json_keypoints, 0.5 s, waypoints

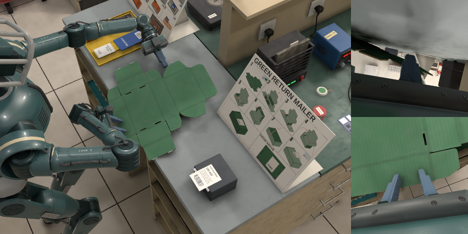R 389 -45 867, 67 -1 -74, -2 -100 0, 40. L 659 166 903, 14 -89 -44, 99 16 -1, 0. Base. Camera 247 -1022 2278, 21 54 -82, 93 -38 -1
{"right": {"points": [307.9, -43.2, 956.1, 389.3, -15.0, 867.3, 387.8, -75.0, 867.2]}, "left": {"points": [641.8, 272.3, 956.0, 668.5, 167.7, 902.6, 648.7, 164.5, 902.7]}, "base": [0.0, 0.0, 0.000]}

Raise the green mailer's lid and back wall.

{"right": {"points": [308.1, -43.3, 950.5, 389.3, -14.9, 861.6, 387.9, -74.9, 861.5]}, "left": {"points": [645.4, 203.6, 947.9, 673.3, 99.8, 893.5, 653.5, 96.4, 893.5]}, "base": [-0.1, 0.0, 0.000]}
